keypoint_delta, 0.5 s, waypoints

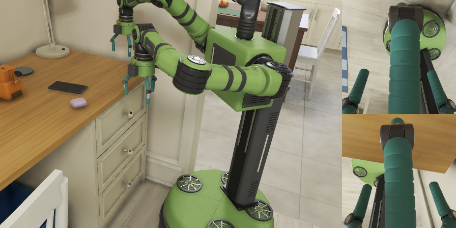R -173 475 1395, 0 100 0, -39 0 92, 102. L -65 506 1013, 0 100 0, -39 0 92, 102. Camera 1347, 4 49 87, 100 -8 0

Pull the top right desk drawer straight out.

R480507448515499503485499498 L514541519467478522457513521
